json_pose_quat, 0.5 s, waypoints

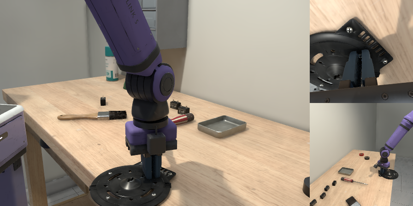R 761 44 21, 1 1 -100, 91 41 1, 7. Camera 836 -495 331, -12 95 -29, 99 13 1
{"arm": {"position": [0.761, 0.044, 0.021], "rotation": [0.001, 0.543, 0.840, 0.007], "gripper": 0.007}}

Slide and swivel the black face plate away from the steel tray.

{"arm": {"position": [0.754, 0.052, 0.020], "rotation": [0.002, 0.496, 0.869, 0.005], "gripper": 0.000}}
